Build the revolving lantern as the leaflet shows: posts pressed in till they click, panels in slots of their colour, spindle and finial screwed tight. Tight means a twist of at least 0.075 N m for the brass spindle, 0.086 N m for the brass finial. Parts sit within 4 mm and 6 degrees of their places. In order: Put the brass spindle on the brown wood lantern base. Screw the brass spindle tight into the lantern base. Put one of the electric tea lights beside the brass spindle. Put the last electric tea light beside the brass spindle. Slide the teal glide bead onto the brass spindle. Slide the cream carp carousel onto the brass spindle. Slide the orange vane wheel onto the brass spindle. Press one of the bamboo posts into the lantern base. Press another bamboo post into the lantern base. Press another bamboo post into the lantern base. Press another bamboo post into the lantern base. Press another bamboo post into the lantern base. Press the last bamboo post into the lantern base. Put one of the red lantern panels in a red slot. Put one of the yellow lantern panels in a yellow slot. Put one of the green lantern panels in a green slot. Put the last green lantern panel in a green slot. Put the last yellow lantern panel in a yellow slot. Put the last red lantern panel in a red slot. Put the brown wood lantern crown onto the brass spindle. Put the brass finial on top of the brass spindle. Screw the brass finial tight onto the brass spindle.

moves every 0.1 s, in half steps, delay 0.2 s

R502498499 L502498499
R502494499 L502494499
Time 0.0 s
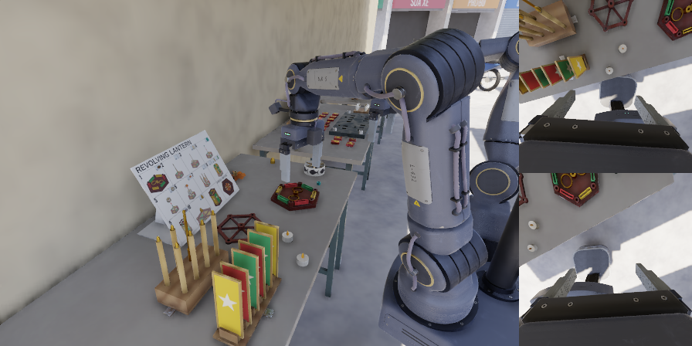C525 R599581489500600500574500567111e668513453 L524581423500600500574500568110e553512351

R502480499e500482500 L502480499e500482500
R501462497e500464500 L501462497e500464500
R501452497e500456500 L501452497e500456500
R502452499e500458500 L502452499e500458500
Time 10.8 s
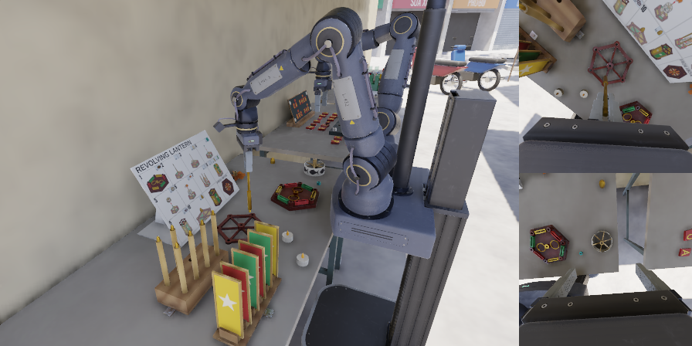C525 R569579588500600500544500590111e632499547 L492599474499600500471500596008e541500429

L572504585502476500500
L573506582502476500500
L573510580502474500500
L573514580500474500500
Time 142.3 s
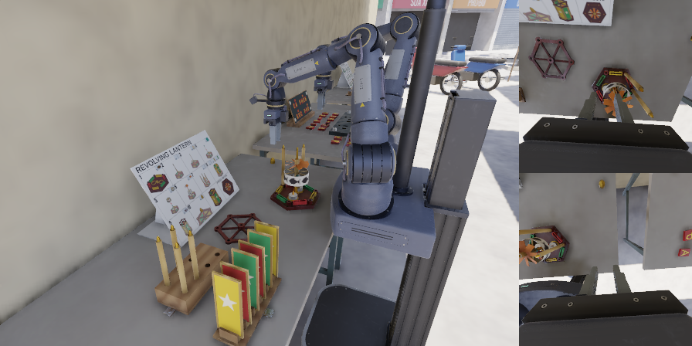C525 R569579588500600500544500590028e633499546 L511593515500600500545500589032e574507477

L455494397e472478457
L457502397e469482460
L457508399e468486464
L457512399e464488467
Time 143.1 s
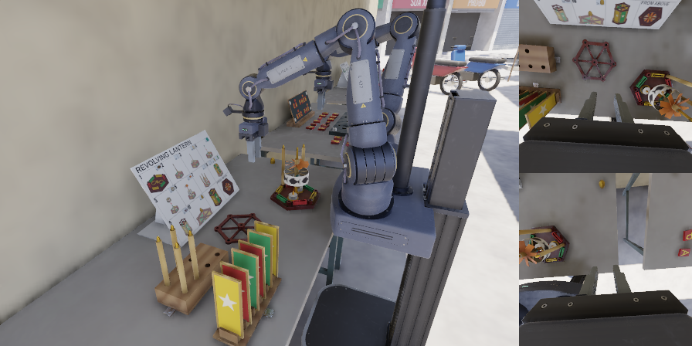C525 R569579588500600500544500590028e632499546 L491594473501600501545499589032e559500460

L454512402e451502474
L454512402e450506476
L454512404e447510475
L452512402e445512473
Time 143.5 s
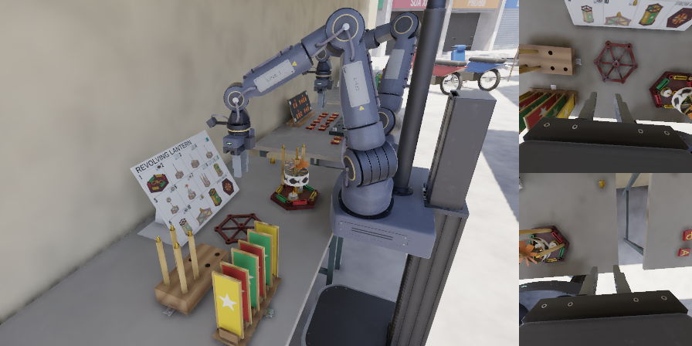C525 R569579588500600500544500590028e633499546 L481597452501600501545499589032e549500453

L452512402e443516474
L454512402e441520472
L455512406e443524472
L454512404e438528471
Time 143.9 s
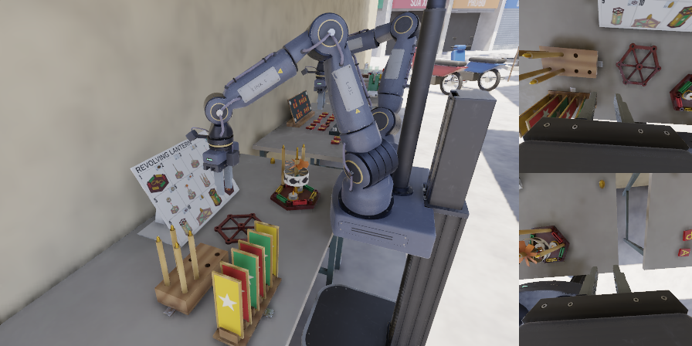C525 R569579588500600500544500590028e633499546 L471600433501600501545499590032e539502449

L452512404e438532471
L456512409e442534468
L459512417e446536469
L469508435
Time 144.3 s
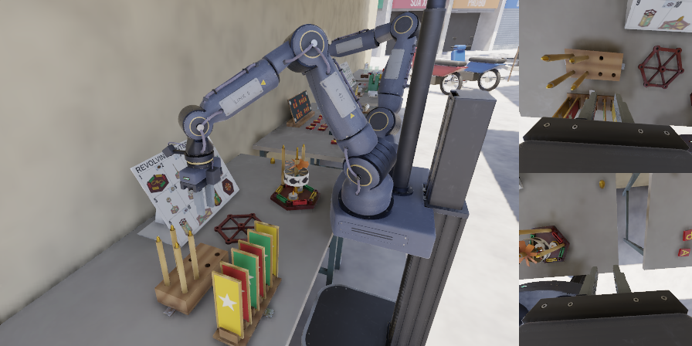C525 R569579588500600500544500590028e633499546 L459603411501600501545499590032e523510441

L479504451
L491500475
hold
hold
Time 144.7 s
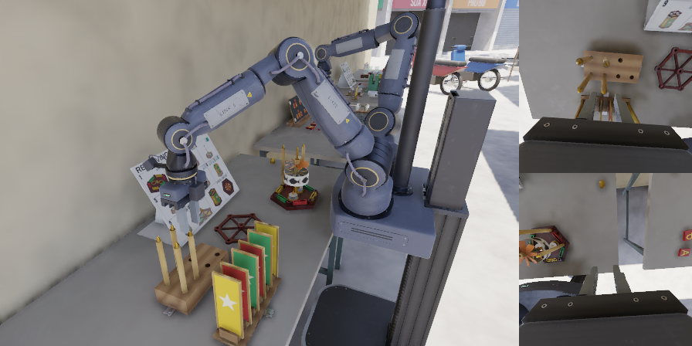C525 R569579588500600501544499590028e633499546 L454604400500600501544499590032e516515436

hold
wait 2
L502498502
hold
hold
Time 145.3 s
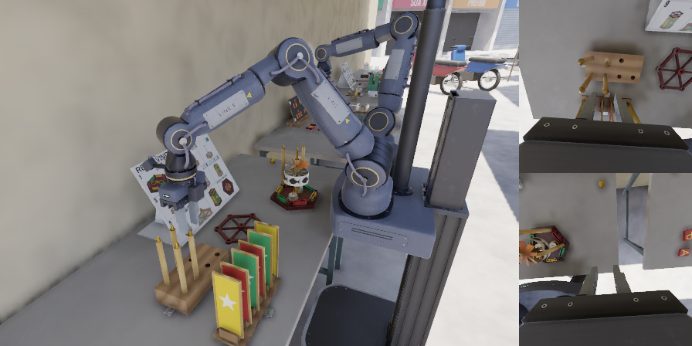C525 R569579588500600501544499590028e633499546 L454604400500600500544500590032e516515436

hold
L502520500
L502540500
L502556500
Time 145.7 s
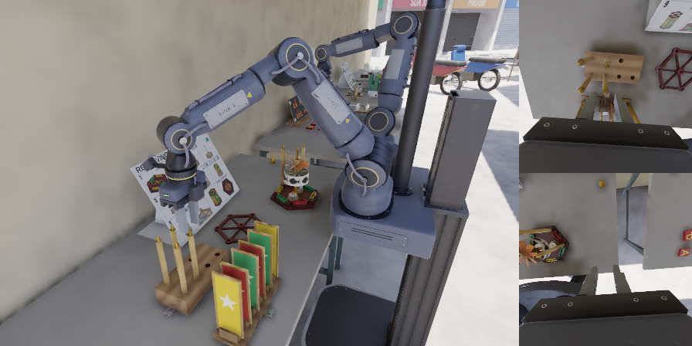C525 R569579588500600501544499590028e633499546 L454606400500600500544500590032e516515436

L502560500
L502552502
L502538500
L502520500500502500500
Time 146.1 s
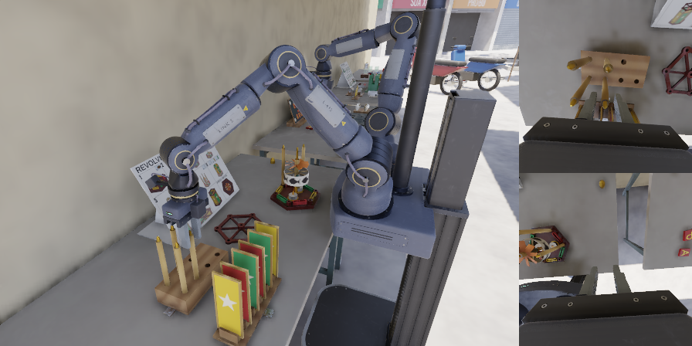C525 R569579588500600501544499590028e633499546 L454617401500600500544499590032e512519436

hold
hold
L502498500
L502498500500500500468
hold
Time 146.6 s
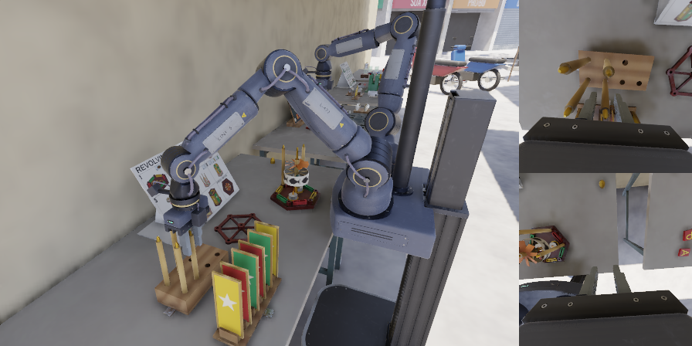C525 R569579588500600501544499590028e633499546 L454621400500600500545499589032e510521436

hold
hold
hold
hold
hold
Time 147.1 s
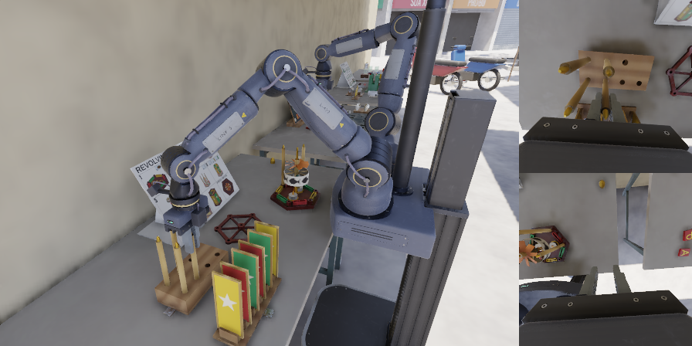C525 R569579588500600501544499590028e633499546 L454621400501600500545499589013e510521436

hold
L502476500e508492508
L502448500e518482508
L504422501e529470504
L507408505e539464502
L521408522e553456507
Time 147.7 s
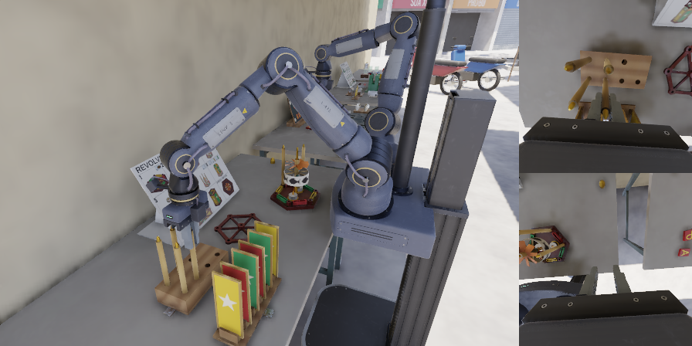C525 R569579588500600501544499590028e633499546 L454614400500600500545500589013e514517437

L540420540500502500500e566450512
L560452558500504500500e577450514
L571480570500506500500e581454513
L576494577500506500500
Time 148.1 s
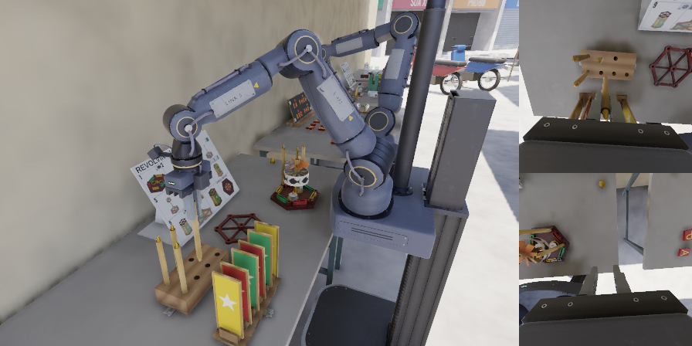C525 R569579588500600501544499590028e633499546 L460596407500600500546500589013e528506438

L579498579500506498500
L578498577500506498500
L576498577500506500500e575476498
L577500579500506500500e570482503
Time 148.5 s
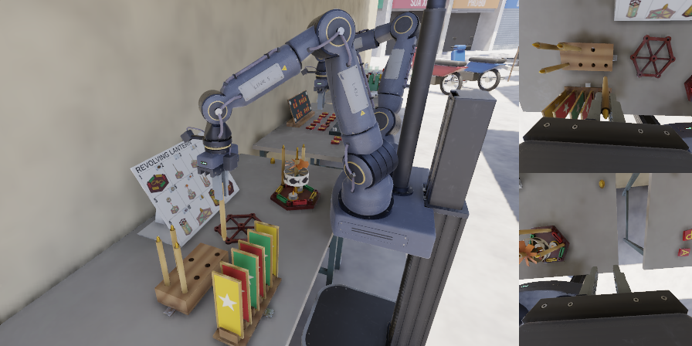C525 R569579588500600501544499590028e632499546 L476595423500600500550500587013e546498438

L575500582500506498500e566488504
L575500580502506498500e563492509
L575502580502506500500
L575504580500506500500
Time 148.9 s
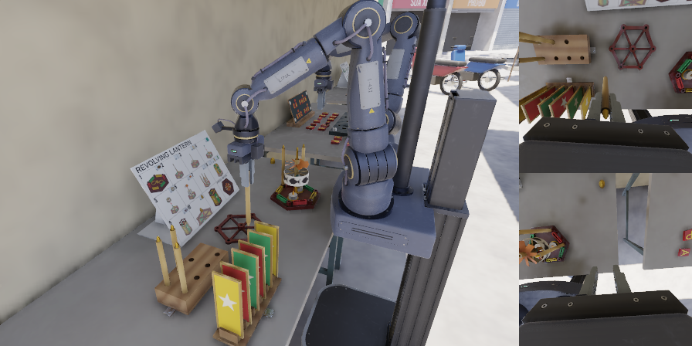C525 R569579588500600500544499590028e632499546 L493595441500600499554501584013e561495439

L575506582
L571506583502504500500
L572506585502506500500
L571508583
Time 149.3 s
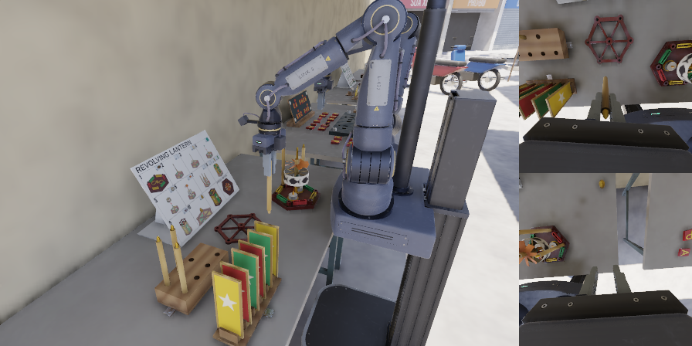C525 R569579588500600500544499590028e632499546 L509596458500600499557501582013e575495444

L572510585502504500500e548510532
L569510583502504500500e546512533
L570510585502504498500e544514531
L568512585502504498500e540518532
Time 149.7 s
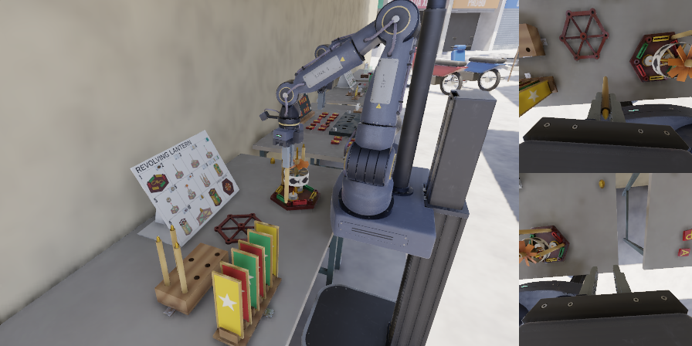C525 R569579588500600501544499590028e632499546 L524598476499600499559501580013e586497451

L566516586502504500500e534518533
L564520586502506500500e512510528
L561524589e491506526
L555528592502506498500e483508536
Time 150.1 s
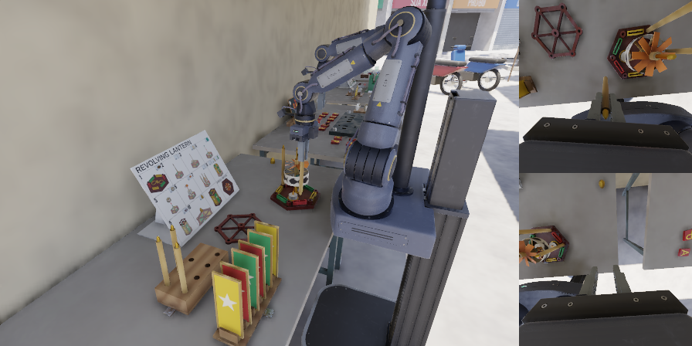C525 R569579588500600500544500590028e632499546 L539602495499600499562501579013e593501458

L550532589502506498500e477510544
L548534588502506500500e480516549
L542532579e486520548
L529528557502504500500e484516540
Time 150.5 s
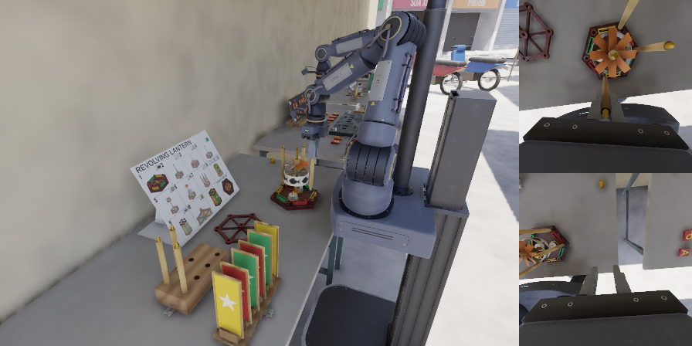C525 R569579588500600501544500590028e632499546 L551608514499600498565502576013e590504467

L518526535
L507516515
L503504503502500498500
L500498498
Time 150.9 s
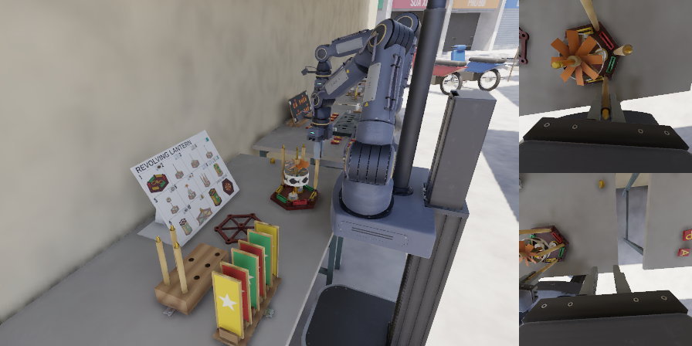C525 R569579588500600500544500590028e632499546 L556614524499600499566502575013e589506473

hold
hold
hold
hold
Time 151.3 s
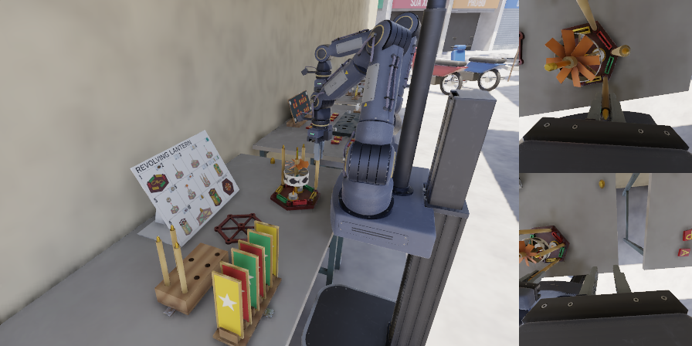C525 R569579588500600500544500590028e632499546 L556615525500600499566501575013e588506474

L499498496
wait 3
L501502496
L503504495
L503506495
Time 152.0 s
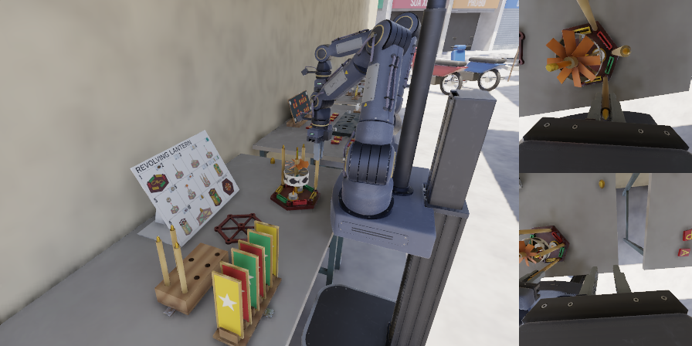C525 R569579588500600500544500590028e632499546 L556615525500600499566501575013e588506474

L501508496
L499510496
L499512496
L502510498
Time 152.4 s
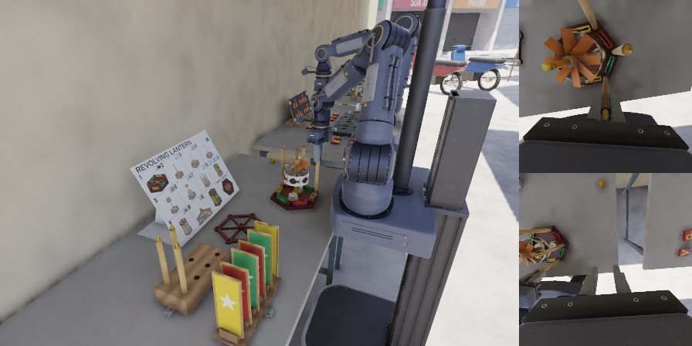C525 R569579588500600500544500590028e632499546 L556617524500600499566501575013e588507474

L502506498
hold
hold
L500506498
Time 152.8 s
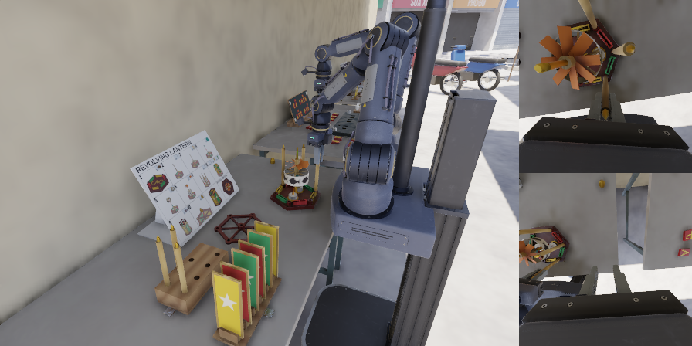C525 R569579588500600500544500590028e632499546 L557618524500600499566501575013e588507475

L500512498
L500516498
L502522498
hold
L502518498
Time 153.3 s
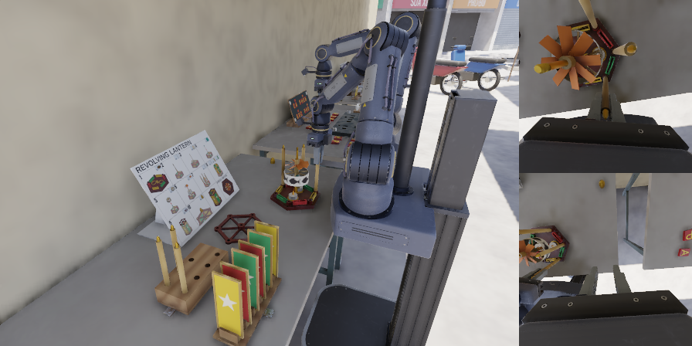C525 R570579588500600501544500590028e632499547 L556619524500600499566500575013e587507476

L502508498
L502498498
L502496498
hold
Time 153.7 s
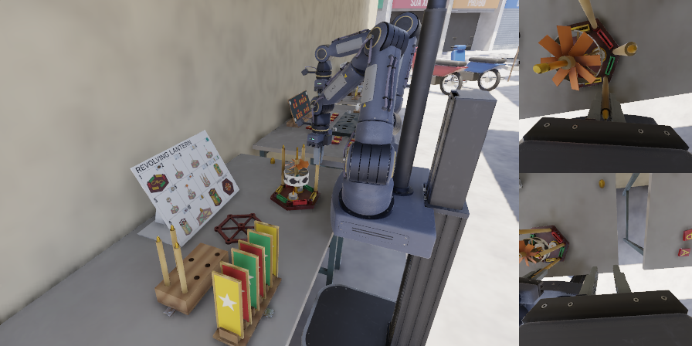C525 R569579588500600500544500590028e632499547 L556619524500600500566500575013e587507476

hold
hold
L502496498500500500511
hold
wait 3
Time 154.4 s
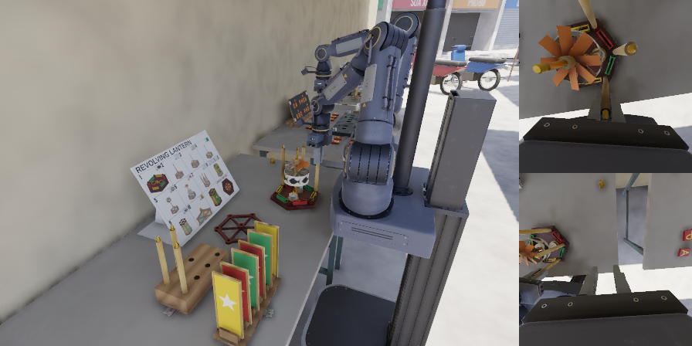C525 R569579588500600500544500590028e632499546 L556619524500600500566500575017e587507476

hold
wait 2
L499478496500500500508
L499452496
L499428494
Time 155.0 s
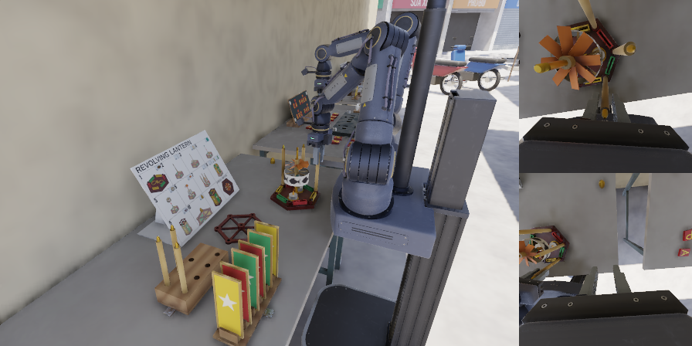C525 R569579588500600500544500590028e632499546 L556618524500600499566500575024e588507474

L493418485
L469430462500498500500e492476444
L448452440500496500500
L434466424498496500500
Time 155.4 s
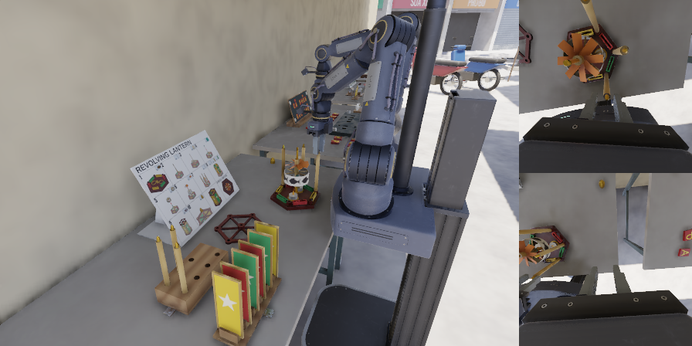C525 R569579588500600500544500590028e632499546 L555603522500600500566500575032e587501463

L431474421498496500500
L429478419500496500500
L429478419500496500500e468486450
L429480419498494502500
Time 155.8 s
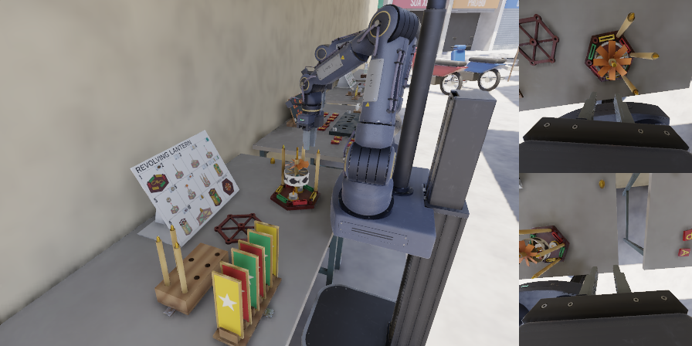C525 R569579588500600500544500590028e632499546 L540596507500600500564500577032e579497451

L429482419498494502500
L427488420500494500500
L427494420500494500500
L427498420498494500500
